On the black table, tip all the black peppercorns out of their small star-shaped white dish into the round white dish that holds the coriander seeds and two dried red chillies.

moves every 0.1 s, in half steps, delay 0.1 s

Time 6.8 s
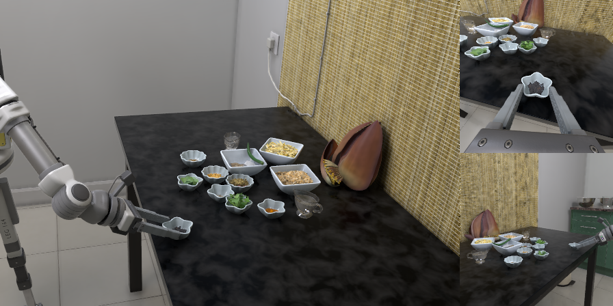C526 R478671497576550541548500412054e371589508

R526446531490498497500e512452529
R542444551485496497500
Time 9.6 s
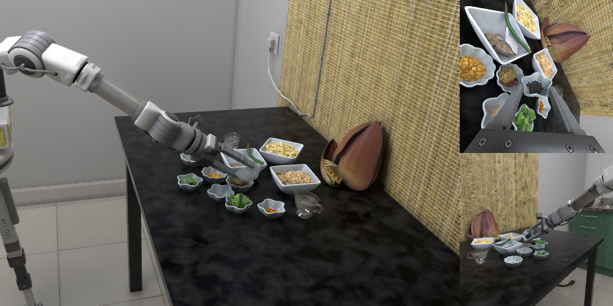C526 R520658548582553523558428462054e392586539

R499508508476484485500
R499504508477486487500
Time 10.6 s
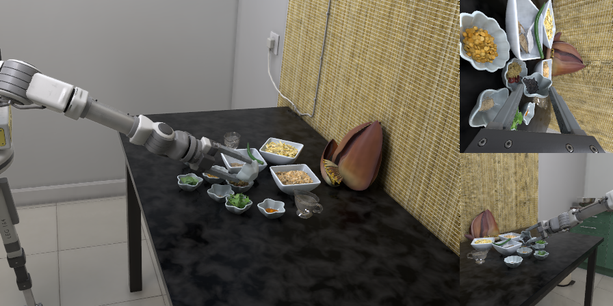C526 R520660552587543525544410502054e387598525

R498500504488492491500
R498500504487494493500
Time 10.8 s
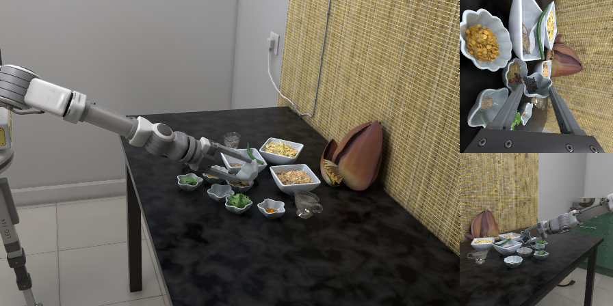C526 R520660553587542525541409507054e386601523

R498500504487494493500
R499500506488494491500
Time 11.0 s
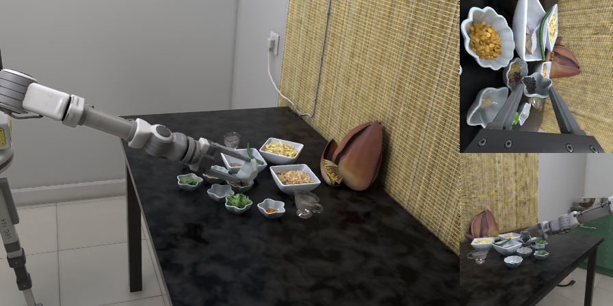C526 R520660553588540525538409513054e386603522

R499498506488494491500
R498498504488494491500
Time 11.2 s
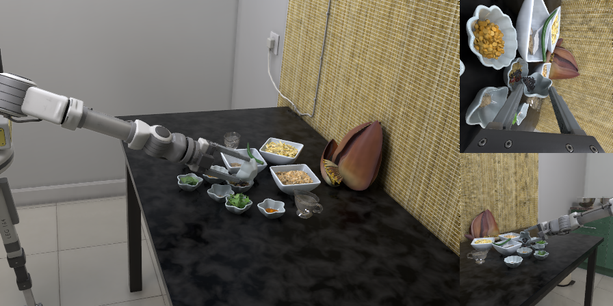C526 R520660553588539526535408518054e385605521

R498498504488494491500
R496498505488494491500
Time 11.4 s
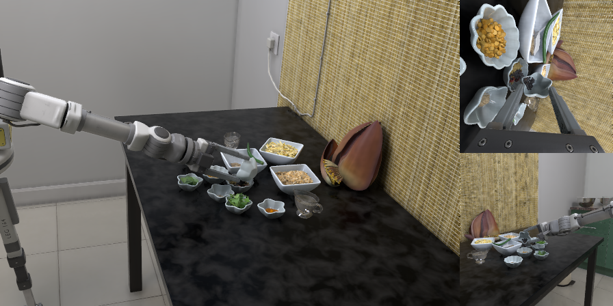C526 R520660554589537526532408523054e384607520

R498496507487494490500
R496496505487496490500
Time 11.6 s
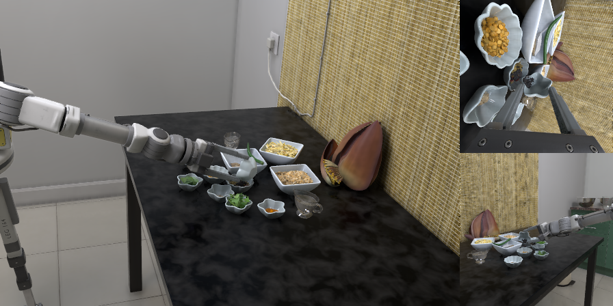C526 R519659555590536526529408527054e383609519

R496496505487496490500
R498494507487494490500
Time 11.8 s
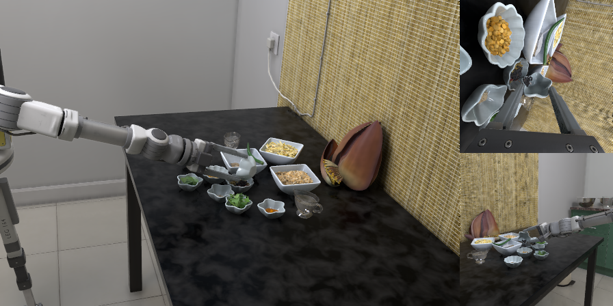C526 R519659555590534526525409532054e382612518

R496492505486494488500
R496492505486494488500
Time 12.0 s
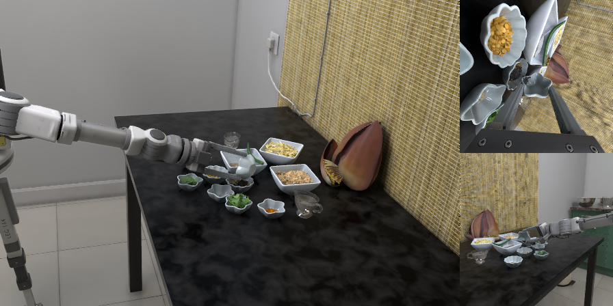C526 R519658556591532526521409537054e382614517

R498494504489496489500
R498496504491496492500
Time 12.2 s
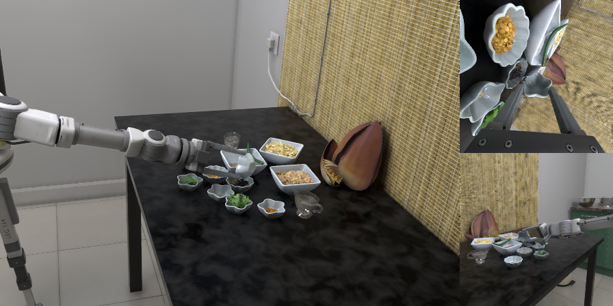C526 R518658556592529527516411542054e381617516

hold
R498498501499500498500
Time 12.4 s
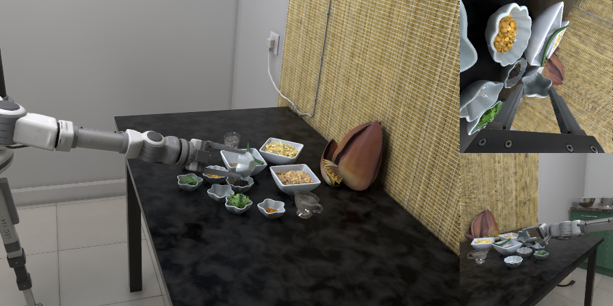C526 R518657557592527527512412545054e380619515

hold
hold
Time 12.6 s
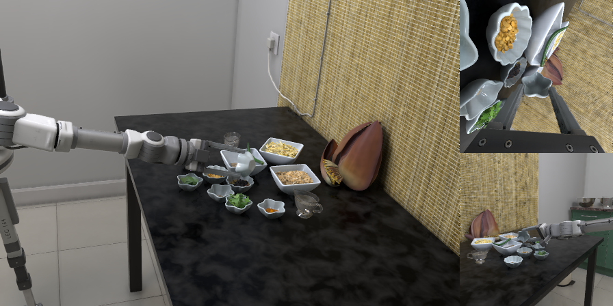C526 R518657557593527527512412546054e380619515

hold
hold
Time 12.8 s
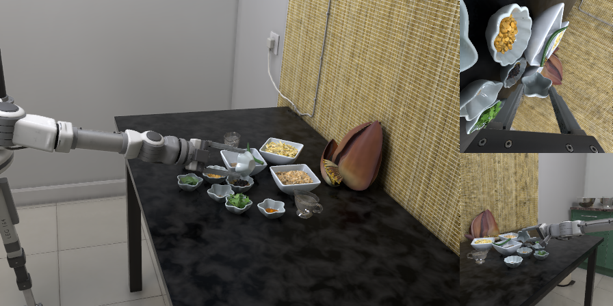C526 R518657557593527527512412546054e380620515

hold
hold
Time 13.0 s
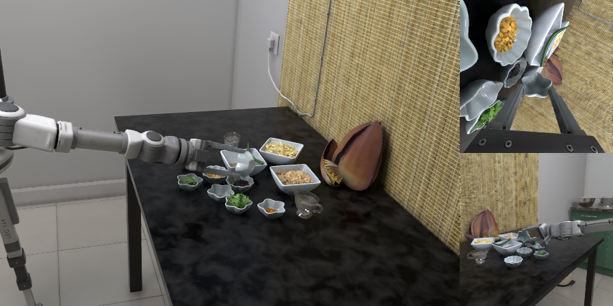C526 R518657557593527527512412546054e380620515

hold
hold
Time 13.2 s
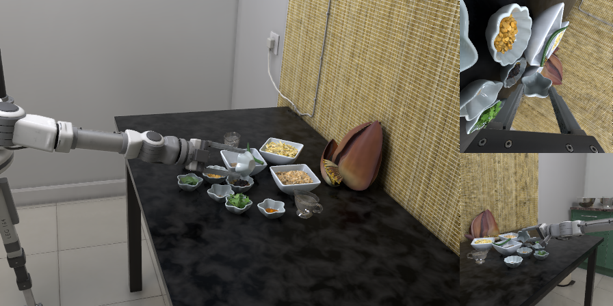C526 R518657557593527527512412546054e380620515

R498496494505502504500
R493494488512504506500
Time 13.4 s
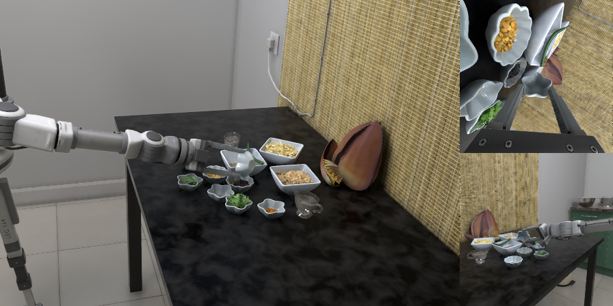C526 R518657557593527527512412546054e380620515

R483492475520508510500
R479492466525510513500
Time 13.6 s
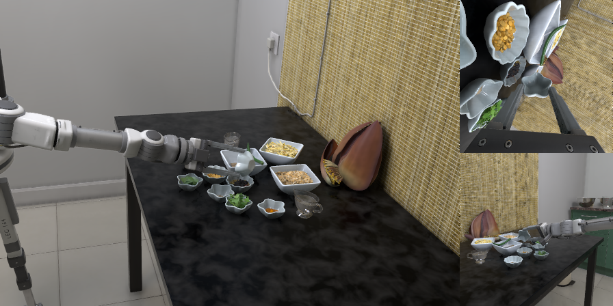C526 R517656556592527527514411542054e379618514

R475492461531512517500
R475496461533512517500
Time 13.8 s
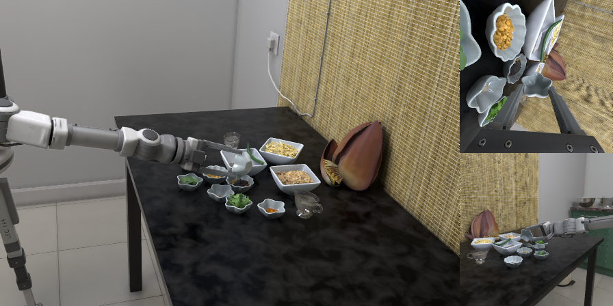C526 R515655552592529526520408533054e377615512

R474498459532512516500
R474500459532512516500
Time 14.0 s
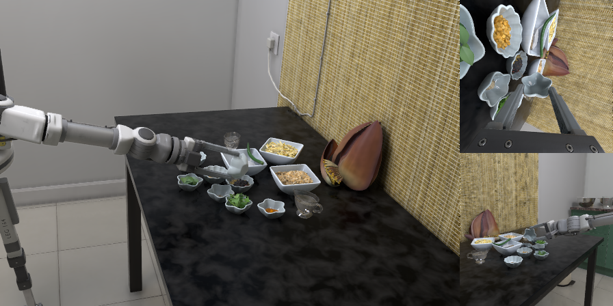C526 R512655548591532525527406521054e375611509

R474498459532512518500
R474502462532512518500
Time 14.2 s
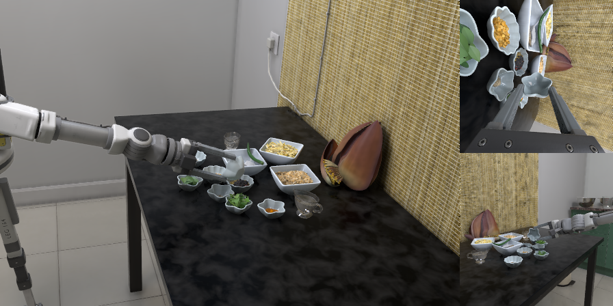C526 R510655543591534525533406508054e373608507

R473502458533512517500
R473504458532512516500
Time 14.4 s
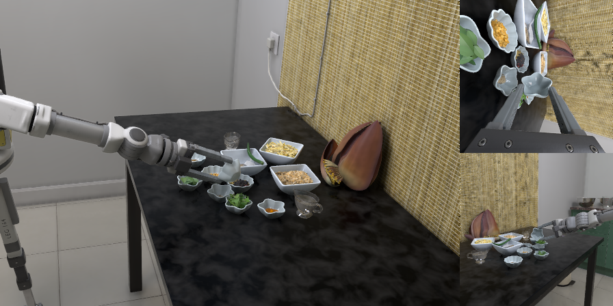C526 R507655540589537525540408496054e371603506

R475502461532512516500
R474504462531512517500
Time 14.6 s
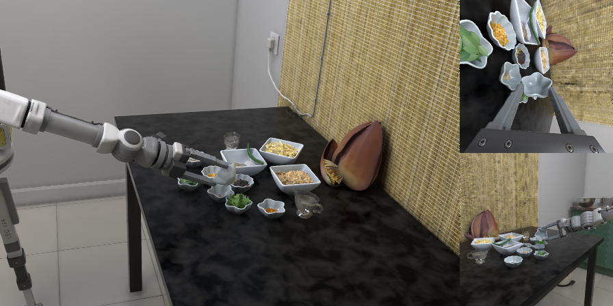C526 R504655535588539526544412483054e370599504

R475506461532512518500e501440514
R474506459532512518500e505442519
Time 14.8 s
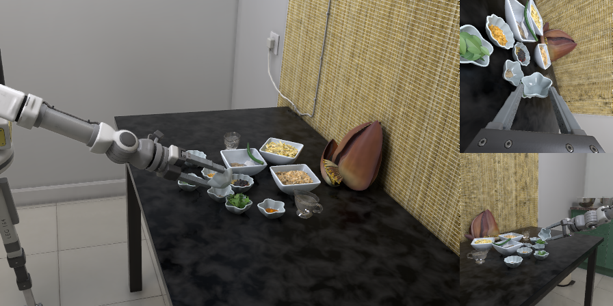C526 R501656531587542527548418471054e369594505

R475504461532512516500e503452518
R472506461532512516500e501462514
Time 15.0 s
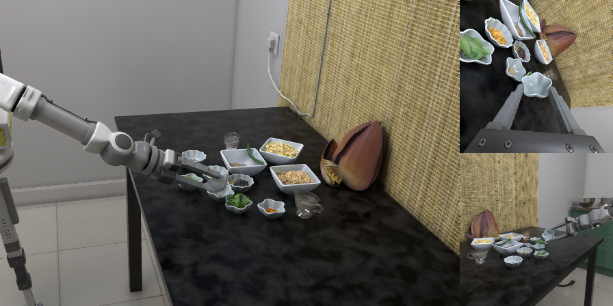C526 R498656527585544528552425459054e369587506

R472508461532512518500e503470513
R474510462532512518500e503480510
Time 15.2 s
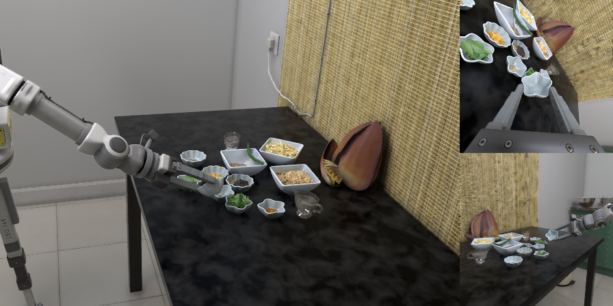C526 R496657523584545530554434448054e369583508

R475510464532514516500e500486507
R474510462532514516500e500492503
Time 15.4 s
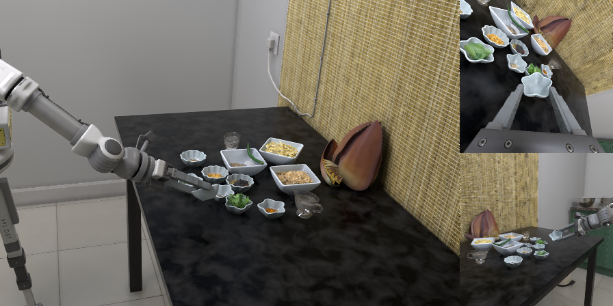C526 R493658518582548531556444439054e369581509

R474510462533512517500
R474512462532512518500
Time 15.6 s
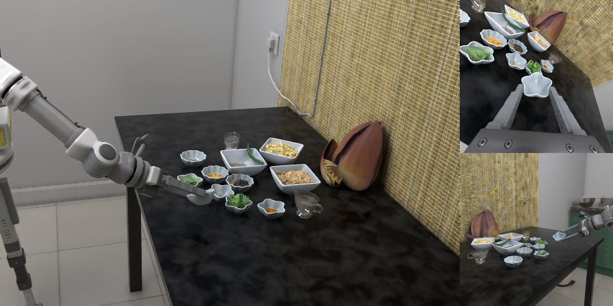C526 R490659514581548533555455430054e369580509

R475514464532512518500
R475514464532512516500
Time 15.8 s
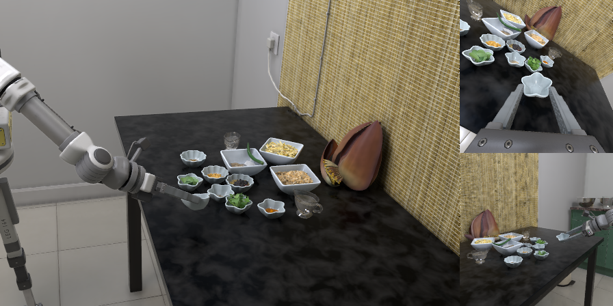C526 R487660510579550535555468423054e370580510

R476518465532512516500
R476520465529512515500
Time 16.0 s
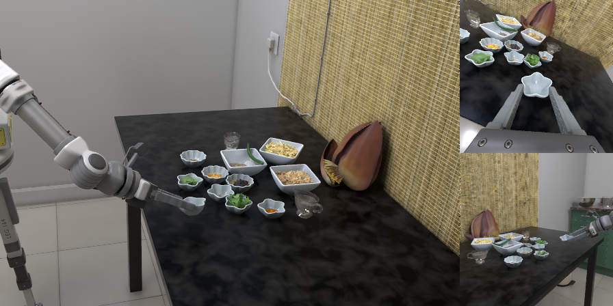C526 R484662507578550538553480417054e370581509

R477524467521510511500
R478526469513506507500
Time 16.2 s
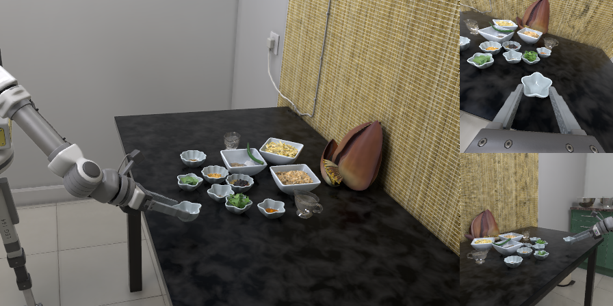C526 R482664503577550540550492414054e370583508

R483528475507502502500
R488528481
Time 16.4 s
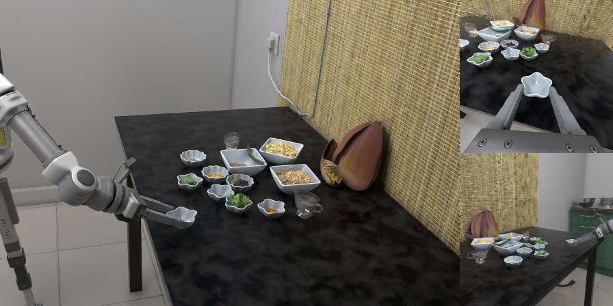C526 R480666500576550541548499412054e369586507

R494524489
R498514494500500500500
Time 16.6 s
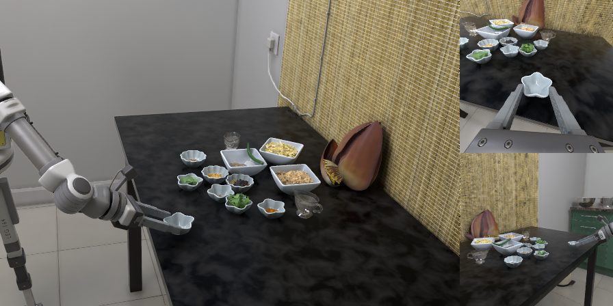C526 R478670498576550541548500412054e369589506

R499510498
hold
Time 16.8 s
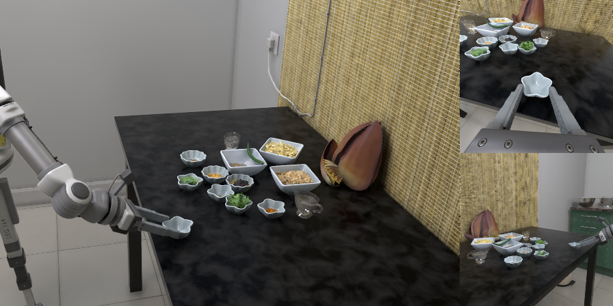C526 R478671497576550541548500412054e369590506

hold
hold
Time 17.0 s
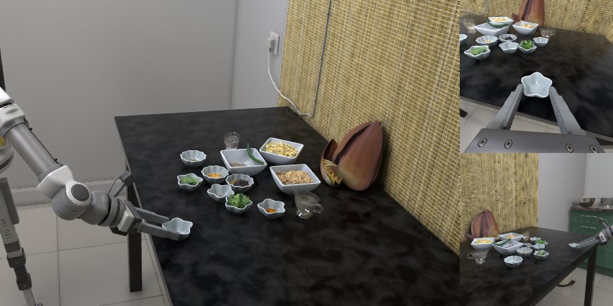C526 R478672497576550541548500412054e369591505

R500500500500500500518
hold
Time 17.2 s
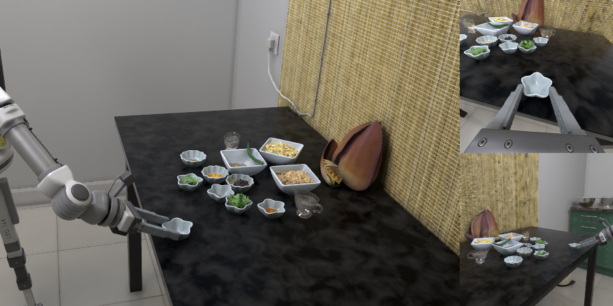C526 R478672497576550541548500412054e369590505

hold
hold
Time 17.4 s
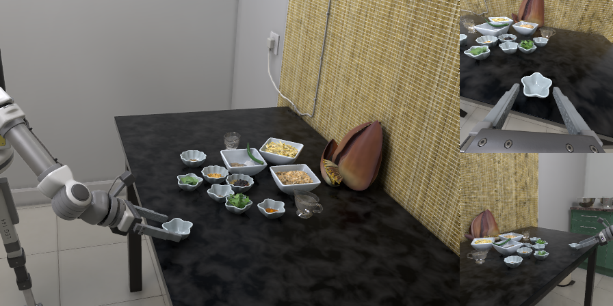C526 R478672497576550541548500412072e369590505

R499496498
R495488496
R484466492
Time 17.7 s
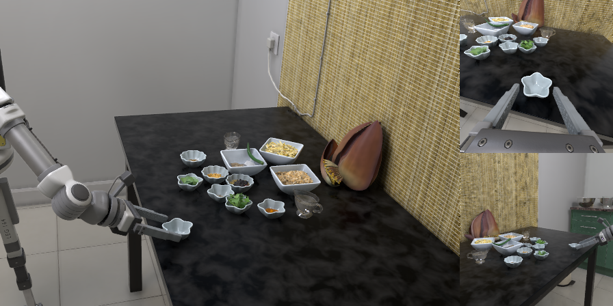C526 R478672497576550541548500412072e369590505

R471438485
R464416480
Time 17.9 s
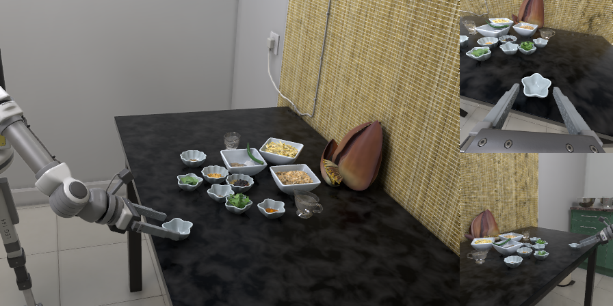C526 R476669496576550541548500412072e368588505

R465408481
R473422488
